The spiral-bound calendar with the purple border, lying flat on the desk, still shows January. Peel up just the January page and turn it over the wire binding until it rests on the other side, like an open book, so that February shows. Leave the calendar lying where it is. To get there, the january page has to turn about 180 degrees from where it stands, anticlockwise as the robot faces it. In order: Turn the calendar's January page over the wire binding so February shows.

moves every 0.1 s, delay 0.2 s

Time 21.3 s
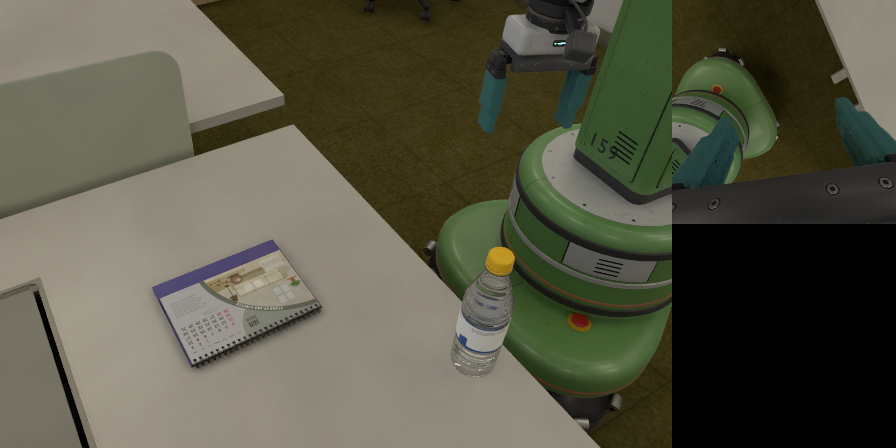C543 R560610414496600494402495481094e618562479

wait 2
R499500501500499500500
R496501503501497501500
R493503504502496503500
R491504506503494504500
R488504507504492504500
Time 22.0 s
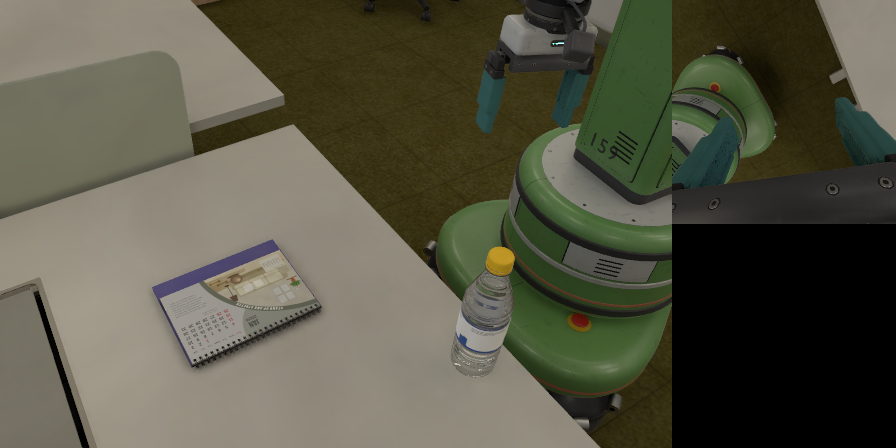C543 R559611415495600494403494478094e617563480

R485505508505490505500
R482506510506489506500
R479506511507488506500
R476505511507486507500
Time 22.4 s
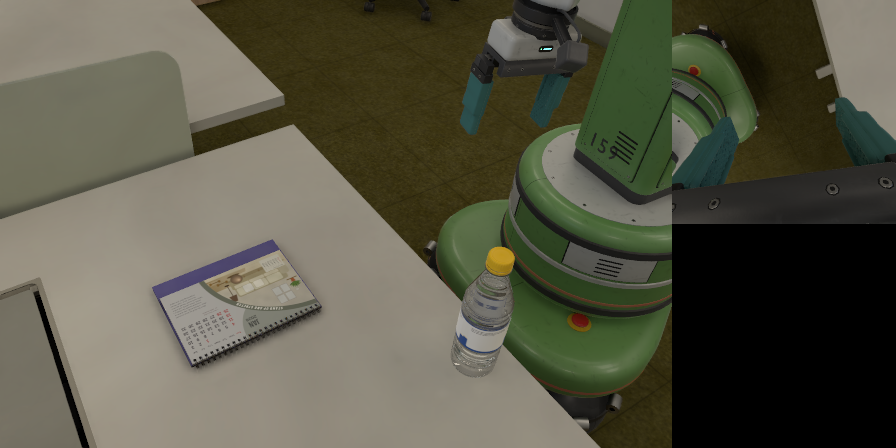C543 R553613418489599499407489466094e613565481

R473505512508484508500
R470504512510483508500
R466503511511483509500
R463501510512482509500
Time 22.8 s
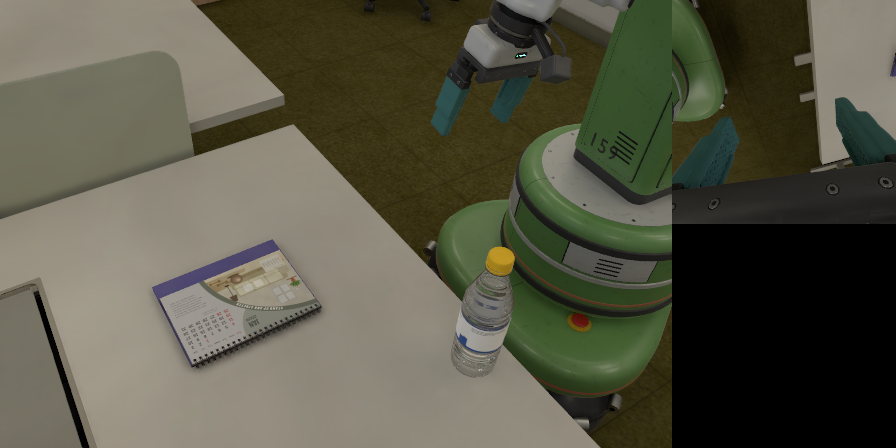C543 R543615423478597507417485446094e607569484

R461500510513481509500
R459497509514480509500
R457495507515479509500e471514501
R455492505517480509500e468515499
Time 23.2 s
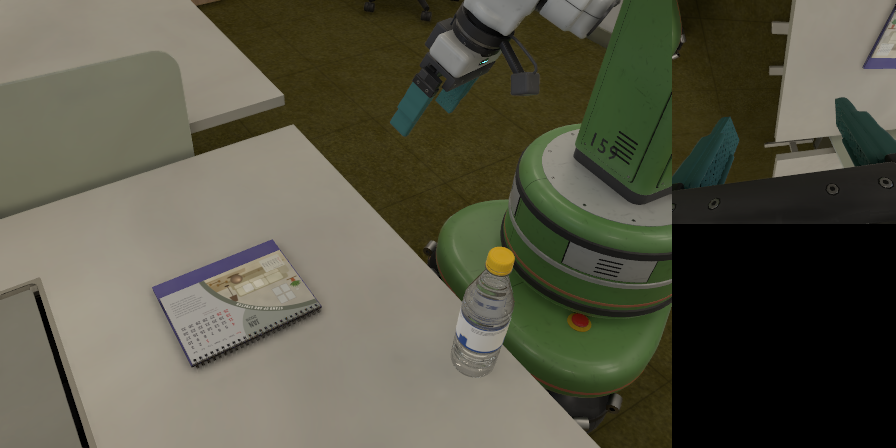C543 R527616427462591515437487424094e597575485

R454491503518480508500e467515496
R453488501519480508500e467514494
R454485498520481508500e467514492
R454482496520482507500e467513488
